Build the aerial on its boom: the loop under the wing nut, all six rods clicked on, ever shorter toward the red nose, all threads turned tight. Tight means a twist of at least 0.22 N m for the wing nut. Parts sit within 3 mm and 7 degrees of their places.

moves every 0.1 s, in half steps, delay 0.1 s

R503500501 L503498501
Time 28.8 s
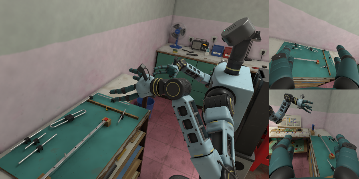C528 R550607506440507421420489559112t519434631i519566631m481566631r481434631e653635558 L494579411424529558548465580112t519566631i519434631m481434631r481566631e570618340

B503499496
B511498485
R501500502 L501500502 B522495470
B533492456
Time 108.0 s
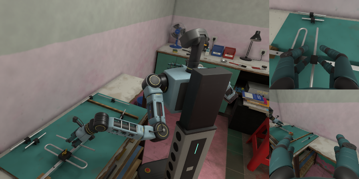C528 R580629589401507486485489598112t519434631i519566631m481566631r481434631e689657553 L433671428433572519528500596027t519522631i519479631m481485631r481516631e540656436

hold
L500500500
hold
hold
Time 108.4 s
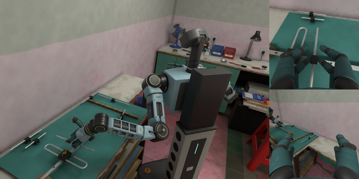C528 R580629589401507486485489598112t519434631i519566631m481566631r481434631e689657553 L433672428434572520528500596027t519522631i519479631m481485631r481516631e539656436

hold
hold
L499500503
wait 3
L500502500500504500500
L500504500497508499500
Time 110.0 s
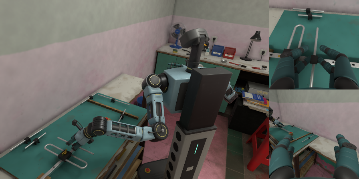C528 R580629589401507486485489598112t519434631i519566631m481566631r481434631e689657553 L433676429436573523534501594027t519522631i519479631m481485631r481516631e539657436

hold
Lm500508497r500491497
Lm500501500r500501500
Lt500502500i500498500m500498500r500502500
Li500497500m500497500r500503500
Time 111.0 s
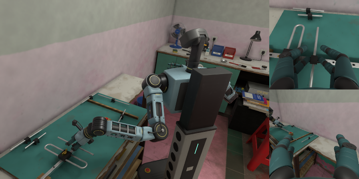C528 R580629589401507486485489598112t519434631i519566631m481566631r481434631e689657553 L433677429436573523534501594031t519524631i519476631m481481631r481520631e539657436

L502464499501518502500i500501500
L507458512504522502500
L517468532504516502500
L521492539
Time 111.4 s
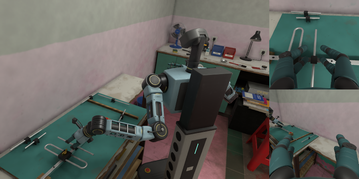C528 R580629589401507486485489598112t519434631i519566631m481566631r481434631e689657553 L433672429437573528541500591031t519524631i519476631m481477631r481523631e538655434

L515512528
L507524512e507516515
L499526503
L499524498
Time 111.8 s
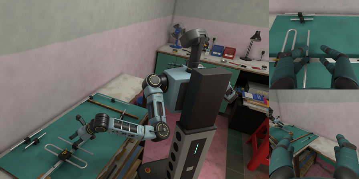C528 R580629589401507486485489598112t519434631i519566631m481566631r481434631e689657553 L436673434438572530544500590031t519524631i519477631m481477631r481523631e540656436

hold
L499510498
L498490497
L492480486
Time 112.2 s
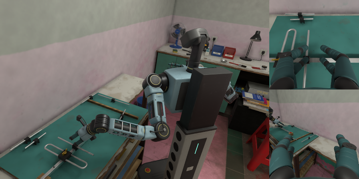C528 R581629589401507486486489598112t519434631i519566631m481566631r481434631e689657553 L436673434437572530544502590031t519524631i519477631m481476630r481523631e540657437

L480478468m500500501
L480492463
L486514473500500500500
L495528489
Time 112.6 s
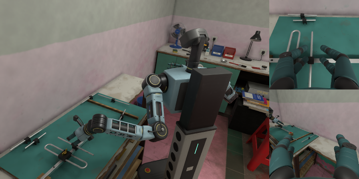C528 R580629589401507486485489598112t519434631i519566631m481566631r481434631e689657553 L433671430438572531544499590031t519524631i519477631m481476631r481523631e537654434

L500534500
L503528501
hold
hold
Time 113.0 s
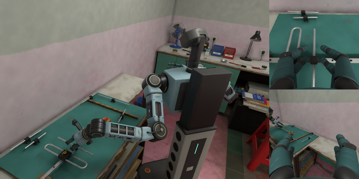C528 R580629589401507486485489598112t519434631i519566631m481566631r481434631e689657553 L433676429438572531544500590031t519524631i519477631m481476631r481523631e537656435

hold
hold
Lm500510500r500491501
Lm500515497r500486497
Lm500515496r500485497
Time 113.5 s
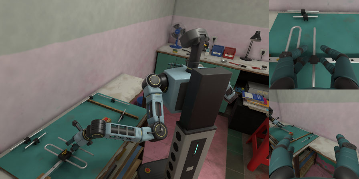C528 R580629589401507486485489598112t519434631i519566631m481566631r481434631e689657553 L433676429438572531544500590031t519524631i519477631m481480632r481520632e537656435

Lm500516495r500484495
Lm500517493r500483493
L501500502
Lr500484493
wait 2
L500496500
L500492500
hold
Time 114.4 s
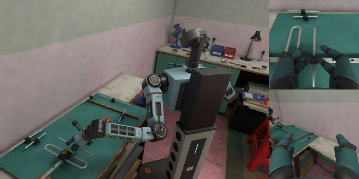C528 R580629589401507486485489598112t519434631i519566631m481566631r481434631e689657553 L433676429438572531544500590031t519524631i519477631m481484631r481515631e537656435

hold
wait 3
Lm500509497r500492497
L500502500m500499500r500499500
L500504500t500502500i500498500m500498500r500502500
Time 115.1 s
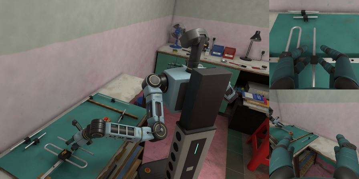C528 R580629589401507486485489598112t519434631i519566631m481566631r481434631e689657553 L433676429438572531544500590031t519524631i519477631m481484631r481516631e537655435

L501504502t500504500i500496500m500496500r500504500
L503496501t500501500i500497500
L500488504500502500500
L500474523500506500500t500499500m500494500r500506500e493498497
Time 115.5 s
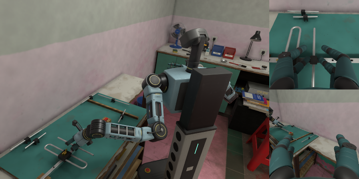C528 R580629589401507486485489598112t519434631i519566631m481566631r481434631e689657553 L433676429438572531544500590036t519526631i519474631m481481631r481519631e537656435

L498464550497514499500r500506500e491498496
L496466592497524499500m500495500e485500498
L494474628494534499500i500501500e476500499
L492484655494542499500m500499500e468504501
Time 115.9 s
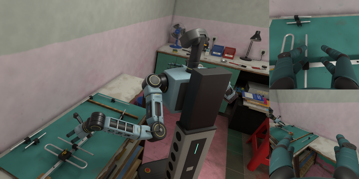C528 R580629589401507486485489598112t519434631i519566631m481566631r481434631e689657553 L432671439441573535552501585035t519525631i519474631m481475631r481525631e536655435

L492492667494546499500e456504501
L493496671494548499500e444504504
L495498672494548499500
L496498674496548500500
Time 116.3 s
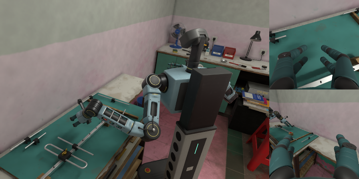C528 R580629589401507486486489598112t519434631i519566631m481566631r481434631e689657553 L431669468453575546573504568035t519525631i519474631m481474631r481525631e529656435

L496500674496548500500
L496500674496548500500
L496498674496548500500
L495498672495548503500
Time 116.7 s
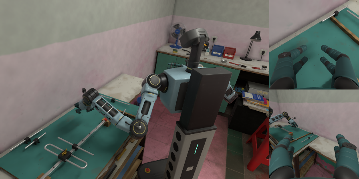C528 R580629589401507486486489598112t519434631i519566631m481566631r481434631e689657553 L430669499467577555589506545035t519525631i519474631m481474631r481525631e514655437

L495498672495546503500
L495498672495546503500
L495500672495546503500
L497500671496548505500
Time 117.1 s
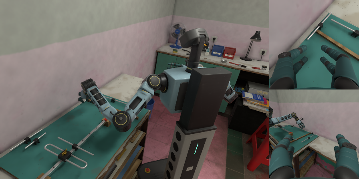C528 R580629589401507486486489598112t519434631i519566631m481566631r481434631e689657553 L429670529483579559598508518035t519525631i519474631m481474631r481525631e493650445

L498502665498546504500
L498504649499542506500
L499508628499536506500
L497512594499526506500
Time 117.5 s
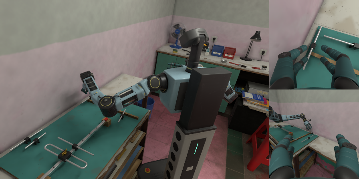C528 R580629589401507486486489598112t519434631i519566631m481566631r481434631e689657553 L429671558498581559599509490035t519525631i519474631m481474631r481525631e473639460

L496518561500516504500
L494520529502508503500
L496518512
L497514502
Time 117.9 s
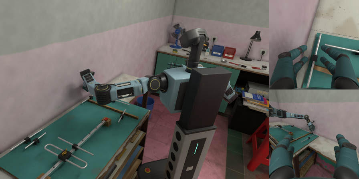C528 R580629589401507486486489598112t519434631i519566631m481566631r481434631e689657553 L428674569503581558597511480035t519525631i519474631m481474631r481525631e466626470

L500510500
hold
hold
hold
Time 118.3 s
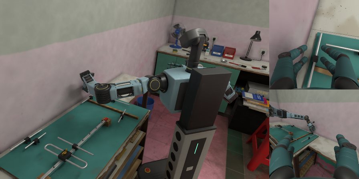C528 R580629589401507486485489598112t519434631i519566631m481566631r481434631e689657553 L428676569503581559597512480035t519525631i519474631m481474631r481525631e465625471

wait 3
L502498496
hold
hold
L503498498
hold
hold
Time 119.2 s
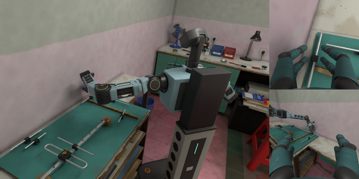C528 R580629589401507486485489598112t519434631i519566631m481566631r481434631e689657553 L428676569503581559597512480035t519525631i519474631m481474631r481525631e465626471

L503500498t500497499i500506499m500506499r500495499
L503504498t500487496i500521493m500521493r500480494
L503508498t500495499i500508498m500508498r500493498
L502512499t500485495i500522491m500522491r500478491
L501516497t500504502i500491503m500492503r500508503
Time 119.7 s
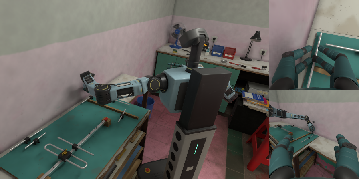C528 R580629589401507486485489598112t519434631i519566631m481566631r481434631e689657553 L428677569503581559597512480014t519517629i519487628m481487628r481514628e465626471

L502516496
L503518498i500486505m500486505
L503518498
L502522499
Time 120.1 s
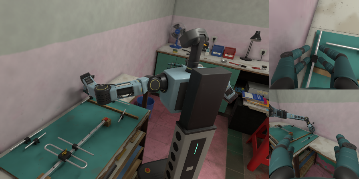C528 R580629589401507486485489598112t519434631i519566631m481566631r481434631e689657553 L428681569503581559597512480024t519520631i519480631m481481631r481520631e466626471

L503526498
L502522499
L502514496
hold
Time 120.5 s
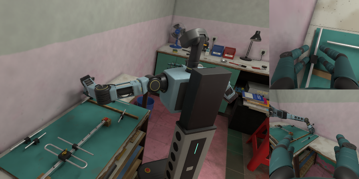C528 R580629589401507486485489598112t519434631i519566631m481566631r481434631e689657553 L428685569503581559597512480026t519521631i519479631m481479631r481521631e465627472

hold
L502498499
hold
hold
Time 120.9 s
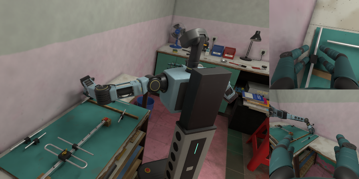C528 R580629589401507486485489598112t519434631i519566631m481566631r481434631e689657553 L428686569503581559597512480026t519521631i519479631m481479631r481521631e466627472

Lm500507500r500492500
Lm500514497r500486497
Lm500514496r500485496
Lm500516494r500484494
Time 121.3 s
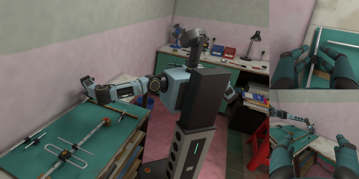C528 R580629589401507486485489598112t519434631i519566631m481566631r481434631e689657553 L428686569503581559597512480026t519521631i519479631m481484631r481517631e465627472

Lm500517493r500483493
hold
hold
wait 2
L502490499
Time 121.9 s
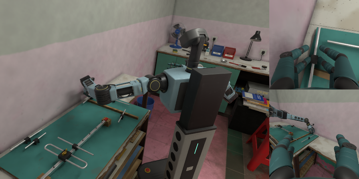C528 R580629589401507486485489598112t519434631i519566631m481566631r481434631e689657553 L428686569503581559597512480026t519521631i519479631m481485631r481516631e465627472

L503480498
L505462490500498500500
L508448474500492500500
L513442441500480500500
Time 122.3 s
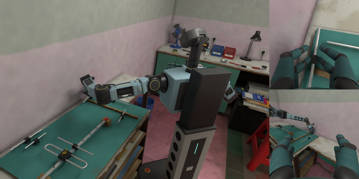C528 R580629589401507486485489598112t519434631i519566631m481566631r481434631e689657553 L428683569502581559597512480026t519521631i519479631m481485630r481516631e466627471

L513446403500466500500
L511458364500452500500
L510472344498442501500
L511482334497440499500
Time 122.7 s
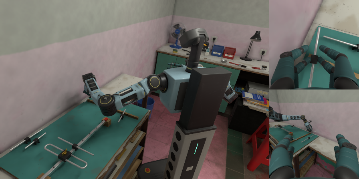C528 R580629589401507486485489598112t519434631i519566631m481566631r481434631e689657553 L430674555493580559599512497026t519521631i519479631m481485630r481516631e475638458

L515488333497438499500
L515492333497440499500e626558434
L516494335497440499500e631556453
L516496335499440498500
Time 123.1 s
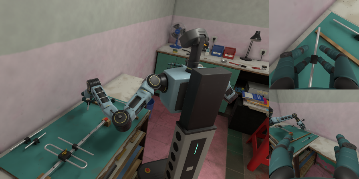C528 R580629589401507486485489598112t519434631i519566631m481566631r481434631e689657553 L432671526472580552594512533026t519521631i519479631m481485630r481516631e496649442

L517496337499440498500e623538478
L519498336499440498500e615536493
L517498337499440498500e607528498
L517498337497440499500e595512498
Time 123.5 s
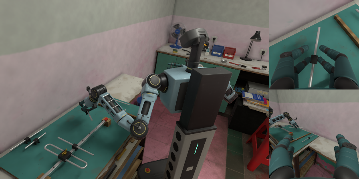C528 R580629589401507486485489598112t519434631i519566631m481566631r481434631e689657553 L434670497455580539576511564026t519521631i519479631m481485630r481516631e518657437

L517498337497440499500e585502497
L517498341499442498500e573496497
L517498349499446498500e560494498
L513498365499452498500e544494499
